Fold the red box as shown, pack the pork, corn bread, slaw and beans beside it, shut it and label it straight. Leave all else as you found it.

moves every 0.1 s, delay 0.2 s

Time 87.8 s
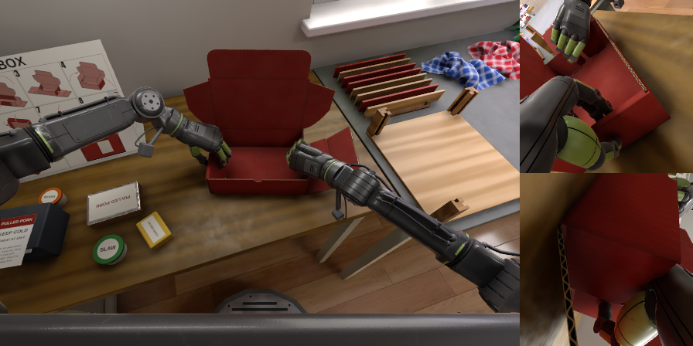C557 R527640359502541591400496504000t518536606i519550607m507545562r490543556l478542551e601608261 L467641346514599499401514504020t515469623i524435626m506435625r490459563l479460557e395577292 E500557

L496498500500500490500t501491498i499508498m500507498l500500499e498507495
L496499500500499490500i499509497m500508497
L496499500499499491500t501490497i499510497r500500499
L497498500500500494500t501488497i499511497m499510496
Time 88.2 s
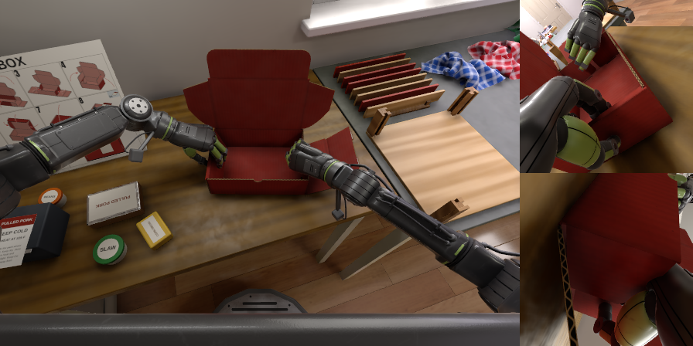C557 R526640359502541591400496504000t518536606i519550607m507545562r490543556l478542551e601608261 L466641346529596499404529504016t516467623i524436626m507436626r490459562l479460556e394581289 E500557

Lt501487496i499512497
L499498500m499511495r500500499l500500499
Lt501486495i498513496
Lt501485495i497514496m499512495
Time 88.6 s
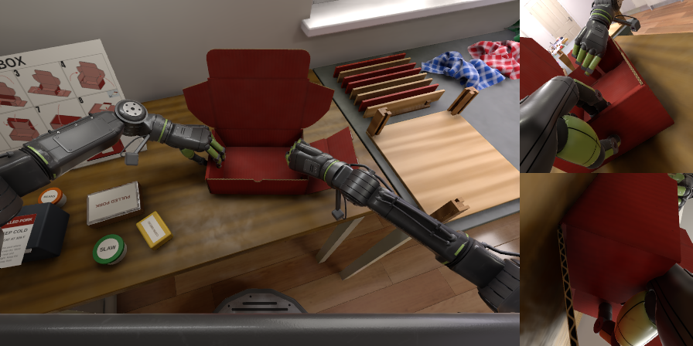C557 R526640359503541591400496504000t518536606i519550607m507545562r490543556l478542551e601608261 L466641346535594499406535504015t516466623i524436626m507437626r490459561l478460555e394582288 E500557

Lt501484494i497514495m499512494
Lt502483494i498515495m499513494r500499499
Lt502482493
Lt502481493i498516495m499514494l501500499
Lt502480492i497516494m499514493r500500499
hold
Lt502478491i497517493m500515492l500499499
Lt503477490i497518493m500516492
hold
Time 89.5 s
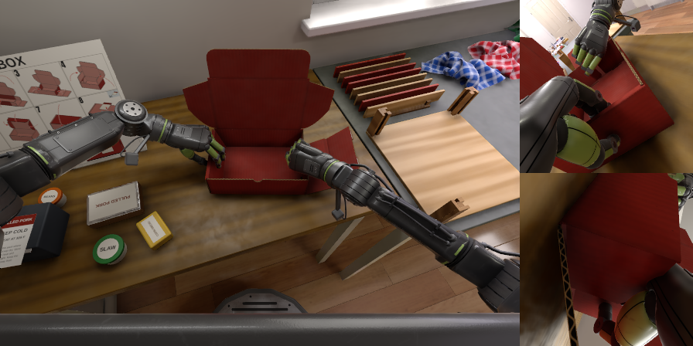C557 R526640359503541591400496505000t518536606i519550607m507545562r490543556l478542551e601608261 L466641346535594499406535503014t515466623i524437626m506437626r490459559l479460554e394582288 E500557

Lt503475490i497519493m499517492r500499499
hold
Rt499512492i502489492 Lt503473488i497520492m498518491
hold
Lt503471487r500500499l500500499
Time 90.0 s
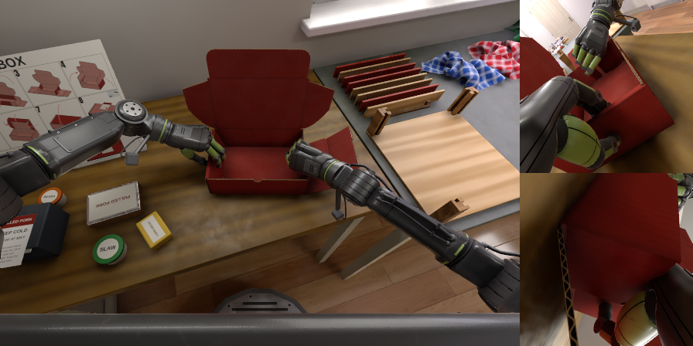C557 R526640359503541591400496504000t518536606i519550607m507545562r490543556l478542551e601608261 L466641346535594499406535503014t516466623i525437626m508437626r490458558l478459553e394582288 E500557

Lt503470486i495521491m499519490
hold
Lt504469485i496522491m498520489
Lt504468484r499500499
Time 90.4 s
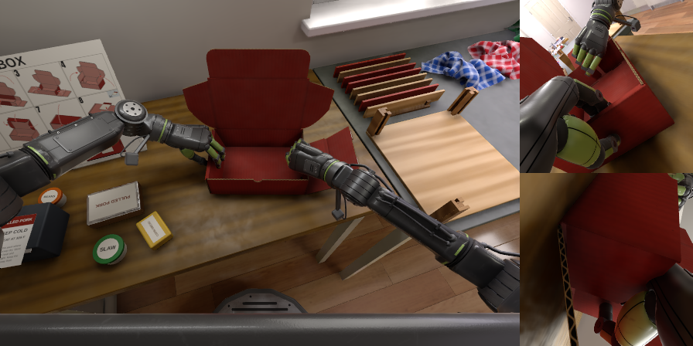C557 R527640359503541591400496505000t517536606i520550607m507545562r490543556l478542551e601608261 L466641346535594499406535503013t516465623i523437626m507438625r490458558l478459552e394582288 E500557

hold
Lt506466482l500499499
Lt506465481i496519491m504518490r500499499
hold
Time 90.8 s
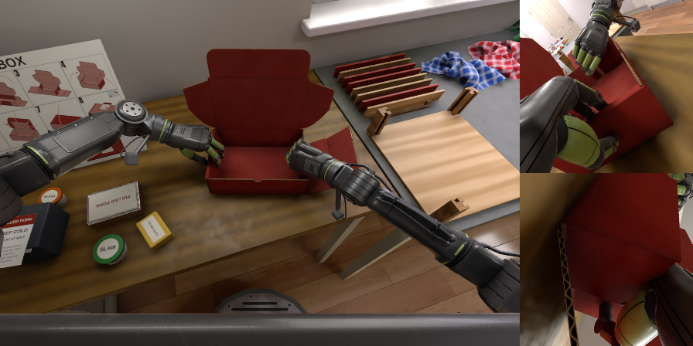C557 R527640359503541591400496505000t517536606i520550607m507545562r490543556l478542551e601608261 L466641346535594499406535504009t515466623i524441625m501441624r490458557l478459552e394582288 E500557

hold
L499499500499499499500t505465481i499519492m498516491
hold
hold
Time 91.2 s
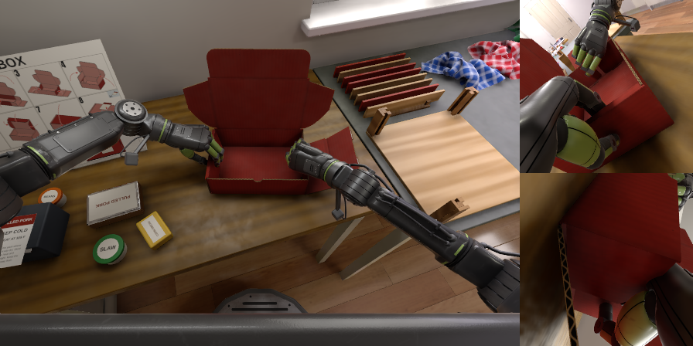C557 R527640359503541591400496505000t517536606i520550607m507545562r490543556l478542551e601608261 L466641346535594499406535504008t515465623i521442624m508442624r490456557l478458551e394582288 E500557

hold
hold
hold
hold
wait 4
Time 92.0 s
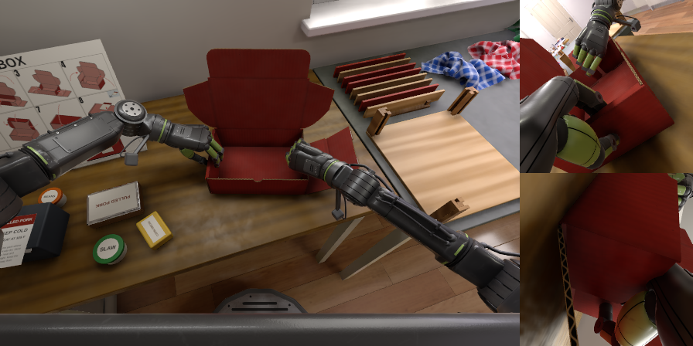C557 R527640359503541591400496505000t517536606i520550607m507545562r490543556l478542551e601608261 L466641346535594500407535504008t515465623i523442625m507442624r490456557l478458551e394582288 E500557

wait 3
L504496499499501507500t502481493i499509497m499508496
Rt501512493i502490493 L508494498500502515500t500501500i500501500m500501500
L509495498500502518500t500502500i500498500m500498500r500500501
L508499498500501518500t499503499i500495500m500495500
L506501499501500518500t500505500i500491500m500491501r500501502l500501501e509480516
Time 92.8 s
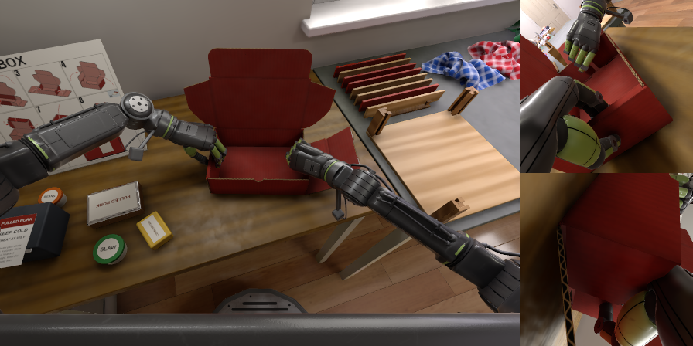C557 R527640359503541591400496504000t517536606i519550608m507546562r490543556l478542551e602608261 L467640346518598499402518506012t516469623i523442625m507442624r490457556l478458551e395577292 E500557

L504501499501500518500t500505500i500491500m500491501r500502504l501502505
L504501499501500519500t500504501i500492501m499492502r500503506l500501503
L503503499501500518500m499497501l501501505
L502502499501500511500t500500501i500497501m499499501r500499503l501501504
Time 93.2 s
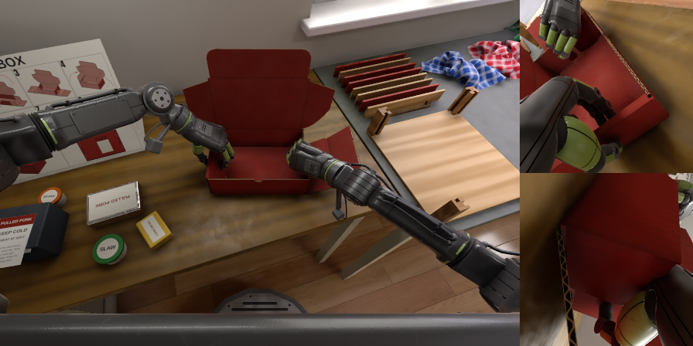C557 R527640359502541591400496504000t517536606i519550608m507546562r490543556l478542551e602608261 L468641346490600500401490506028t515475624i524431625m507432625r490459561l478460555e400569299 E500557

L500500499i500499500r500500502
Li500501500r500500502l500501502
Li500503500l500500501
Lt500495500i500506500r500501502l500500501
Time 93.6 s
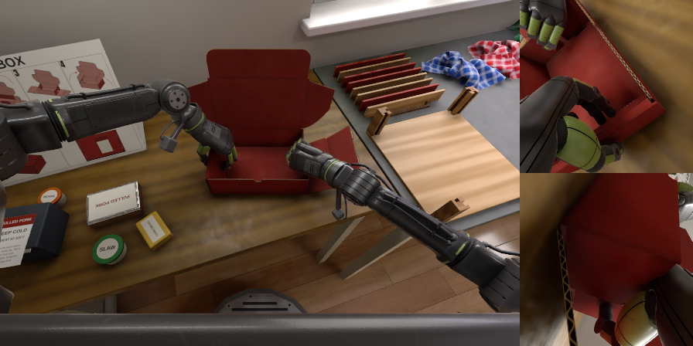C557 R527640359503541591400496504000t517536606i519550608m507546562r490543556l478542551e602608261 L468641346481598501402481506030t515475625i524429626m506430626r490459565l479461559e403566301 E500557

L499499499500501500500i500502500
L498499499500502500500t500495500r500500501
Lt500493498i499507498m500505498
L499499499500501499500t502478492i498517495m500513495r500499498l500500498
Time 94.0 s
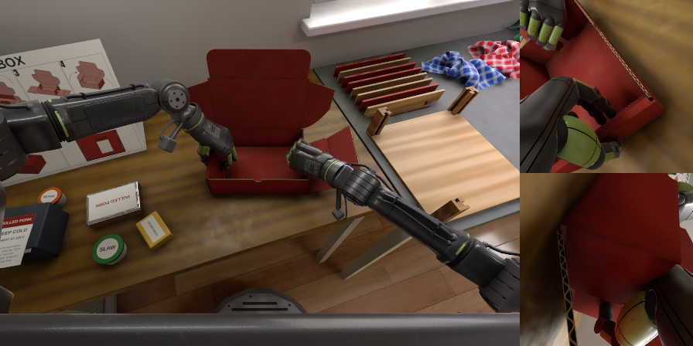C557 R527640358502541591400496504000t517536606i519550608m507546562r490543556l478542551e602608261 L467641346481598501402481507026t515471625i524430626m506431626r490460566l479461559e402567301 E500557

L499499499500500496500t504465483i497525492m499520491r500500497l501500497
L499498499500500492500t505463480i497522492m499517492
L498497500500499490500t505463480r500500497l501499497
R501502499 L497496501499497489500t505462479m500509496r500500497
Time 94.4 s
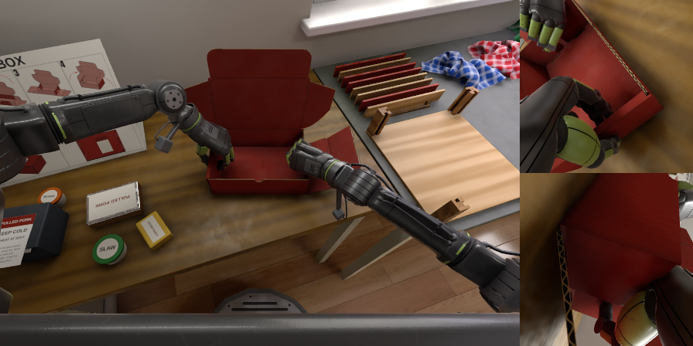C557 R527640358502541591400496504000t517536606i519550608m507546562r490543556l478542551e602608261 L467641346486599501401486508009t516466623i522442624m505443621r490458564l479461557e400568299 E500557

L497496501499497488500i499513494m500507497r500499498l500500498
L496497501499497487500i500512495r500499498l500500498
L496498500499496486500i499513494m500508496r500499498l500500498
L497498500499496487500t504465480m500510495l500499498
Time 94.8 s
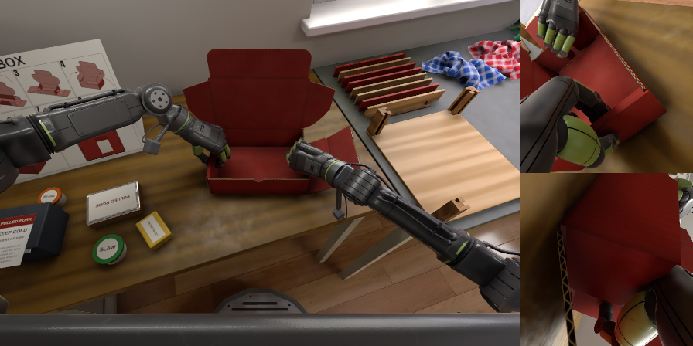C557 R527640359502541591400496504000t517536606i519550608m507546562r490543556l478542551e602608261 L466641346502600501400502506006t516463622i522442624m505443622r490455560l479460554e397572295 E500557

L496498500499498487500i498514494l500499498
L496498499498499487500t504462479i498518493m500515493e497509493
L496499499498499488500e498509494
L496499499498499490500
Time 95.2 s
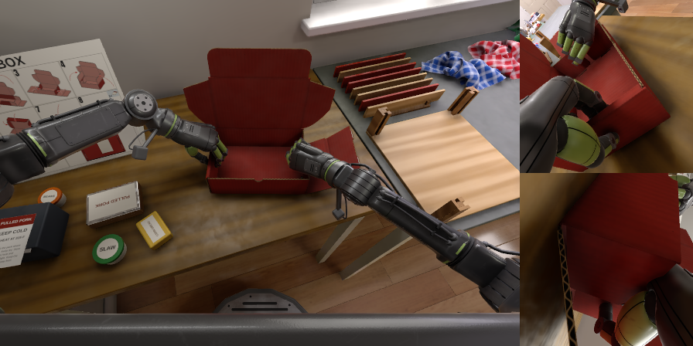C557 R527640359502541591400496504000t517536606i519550608m507546562r490543556l478542551e602608261 L466640346520598501402520504006t515463622i523442624m505442623r489454559l478459552e394577291 E500557

L497500499498499490500l500499499
L497500499498499490500
Lt504464480m499516491
hold
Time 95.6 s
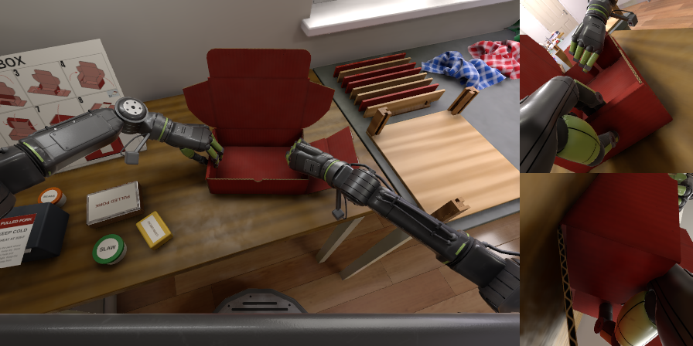C557 R527640359503541591400496504000t517536606i519550608m507546562r490543556l478542551e602608261 L465640346534594500406534503004t516461622i524443625m506443624r489454560l478459551e393581288 E500557

L500498499499500499500
Lm505517490
hold
R502502499500499500500 L500499499499499501500
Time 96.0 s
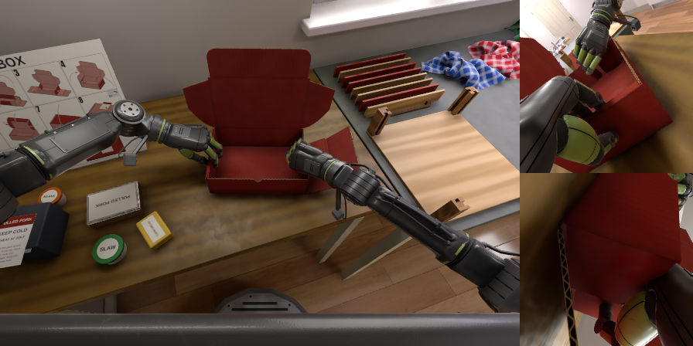C557 R527640359503541591400496505000t517536606i519550608m507546562r490543556l478542551e602608261 L465640346535594500406535503003t515461622i523443625m500443624r490454560l478458551e393581288 E500557

R502502499496498500500 L501499499499499505500t504465480m505517489
R502502500491498500500 L502500499499500511500
R502501500487499500500 L504500499499500514500
R502501500487500500500 L505501499500500516500i497518491m504518488r500501499
R501501499492500500500 L504503498500500517500
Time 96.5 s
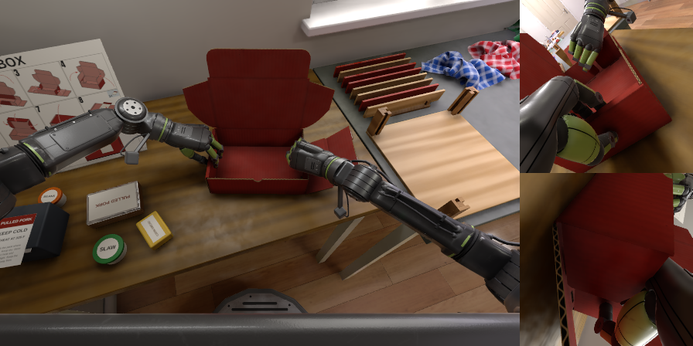C557 R527640359501550587400497503000t517536606i519550608m507545563r490543556l478542551e605601268 L465641346525597500403525503003t514461622i523443625m501443624r490455558l478458551e394578290 E500557

L503505498499500515500r500501499
R501501499499500500500 L502510498499500510500t503465480i495517492m501516490r500501499e509493510
L500515497e506501504
L499515497t505463479m500513494e504505501
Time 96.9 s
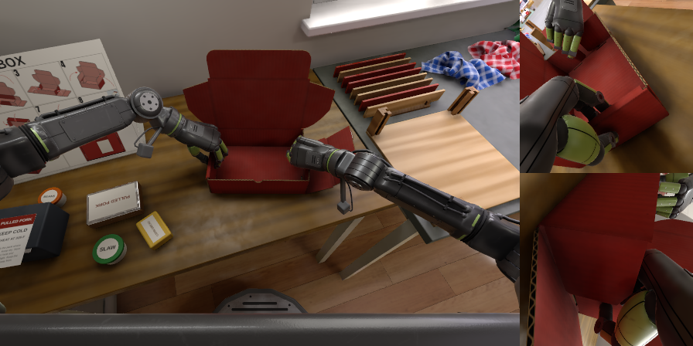C557 R527641358501558581400497503000t517536606i519550608m507545563r490543556l478542551e606598271 L466641347503600501400503503003t515462623i525444624m504444622r490456556l478458551e396572295 E500557

hold
hold
L499516497t503471486i500514494m498510495
L499518497t501490496i500505498m500504498
